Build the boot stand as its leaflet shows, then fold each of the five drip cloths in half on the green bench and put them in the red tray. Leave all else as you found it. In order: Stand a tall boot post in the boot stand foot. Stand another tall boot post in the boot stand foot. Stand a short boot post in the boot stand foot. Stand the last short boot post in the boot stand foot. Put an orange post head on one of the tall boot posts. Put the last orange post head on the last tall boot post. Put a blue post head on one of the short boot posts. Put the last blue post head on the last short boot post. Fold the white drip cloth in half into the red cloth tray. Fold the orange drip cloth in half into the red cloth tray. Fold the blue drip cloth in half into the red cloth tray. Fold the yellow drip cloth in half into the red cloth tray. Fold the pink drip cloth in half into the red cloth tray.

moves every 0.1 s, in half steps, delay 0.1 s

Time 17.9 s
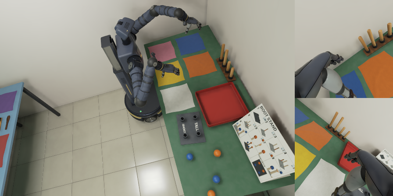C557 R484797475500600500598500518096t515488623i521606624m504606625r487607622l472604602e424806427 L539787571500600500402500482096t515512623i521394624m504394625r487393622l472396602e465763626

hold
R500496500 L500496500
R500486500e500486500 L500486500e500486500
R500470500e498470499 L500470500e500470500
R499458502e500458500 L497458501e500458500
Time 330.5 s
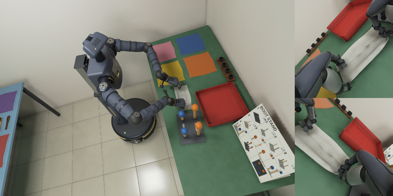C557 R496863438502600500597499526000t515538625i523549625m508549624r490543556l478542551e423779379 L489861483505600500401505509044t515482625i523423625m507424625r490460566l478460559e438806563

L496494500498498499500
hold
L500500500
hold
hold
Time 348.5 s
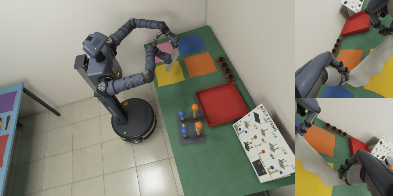C557 R480816521504600498598495479000t515538625i523549625m508549624r490543556l478542551e448759447 L498816562505600499420505559000t514462625i524452625m507451626r490457556l478458550e410780620

B509500502
B519500505
B531500508
B542500510
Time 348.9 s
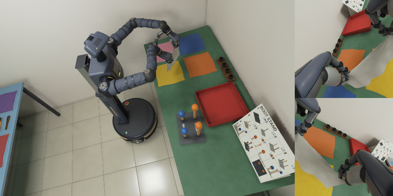C557 R484816522505600499598495480000t515538625i523549625m508549624r490543556l478542551e452759448 L502816563506600499419505558000t514462625i524452625m507451626r490457556l478458550e413780620

B551501512
B558501514
B563501515
B566501515
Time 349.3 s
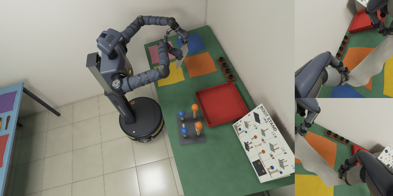C557 R506816528505600499598495483000t515538625i523549625m508549624r490543556l478542551e474759452 L522816570505600499417505555000t514462625i524452625m507451626r490457556l478458550e429780623

B566501516
B564501514
B560501514
B554501513
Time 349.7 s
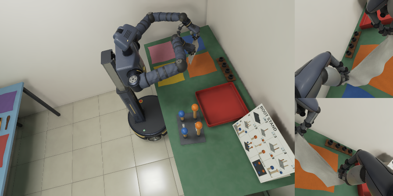C557 R530817536504600499599495487000t515538625i523549625m508549624r490543556l478542551e504759459 L544817579505600499415505552000t514462625i524452625m507451626r490457556l478458550e451780628

B546500510
B537500507
B526500507
B514500505
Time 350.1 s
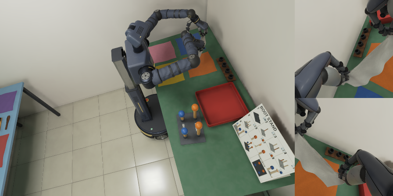C557 R549817543504600499599496490000t515538625i523549625m508549624r490543556l478542551e525759465 L562817586505600499413505549000t514462625i524452625m507451626r490457556l478458550e467780633

B504500498
B500500489
B499500478
L502500494 B499500466
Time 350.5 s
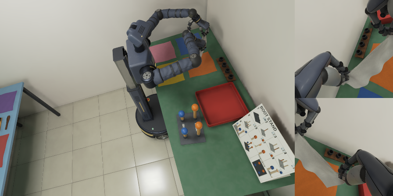C557 R552816542505600499599495489000t515538625i523549625m508549624r490543556l478542551e529759465 L565816585505600499414505550000t514462625i524452625m507451626r490457556l478458550e471780633

R506502496 B500500454
B500500445
R500498496 L501500496500502500500 B500500437
B500500431
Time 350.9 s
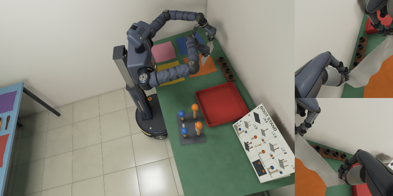C557 R557817523504600498597495475000t515538625i523549625m508549624r490543556l478542551e523759452 L576817563505600498422505562000t514462625i524452625m507451626r490457556l478458550e488780626

L499498497 B500500425
R501500498 B500500422
B500500421
B500500422
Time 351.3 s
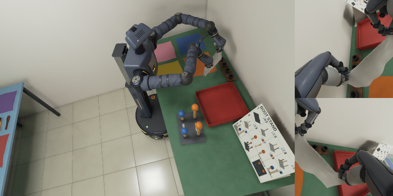C557 R558816493504600497589495454000t515538625i523549625m508549624r490543556l478542551e510759432 L586817527504600497438505578000t514462625i524452625m507451626r490457556l478458550e513780609

B500500423
B500500427
B500500434
B500500442
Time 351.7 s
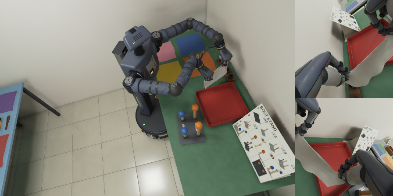C557 R553816463503600497577495436000t516538625i523549625m508549624r490543556l478542551e492759414 L587817491504600497457505590000t514461625i524452625m507451626r490457556l478458550e535780586

B500500450
B500500460
B500500471
R501500503 L500500504 B500500483
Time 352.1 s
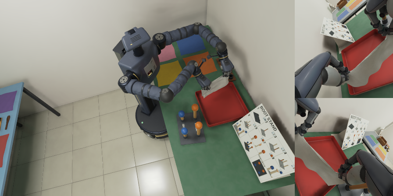C557 R546816445503600496567495426000t516538625i523550625m508549624r490543556l478542551e478759404 L584816468503600496470505595000t514461625i524452625m507451627r490457556l478458550e546780568

R500500504 L502500507
hold
hold
L500500500500498500500
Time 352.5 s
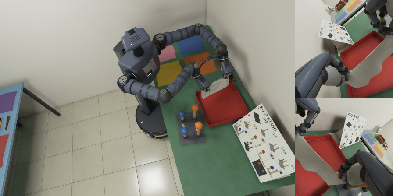C557 R545816443503600496565495424000t516538625i523550625m508549624r490543556l478542551e475759403 L584817466503600496472505596000t514461625i524452625m507450627r490457556l478458550e548780564

hold
L499500497500500500500
hold
hold
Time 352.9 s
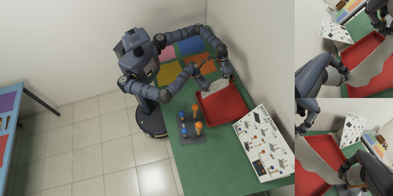C557 R545816443503600496565495424000t516538625i523550625m508549624r490543556l478542551e475759403 L584817466503600496471505596000t514461625i524452625m507450627r490457556l478458550e548780564

hold
hold
hold
hold
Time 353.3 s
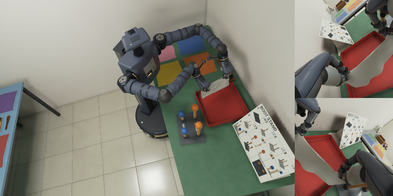C557 R545816443503600496565495425000t516538625i523550625m508549624r490543556l478542551e475759403 L584817466503600496471505596000t514461625i524453625m507450627r490457556l478458550e548780564

hold
hold
hold
hold
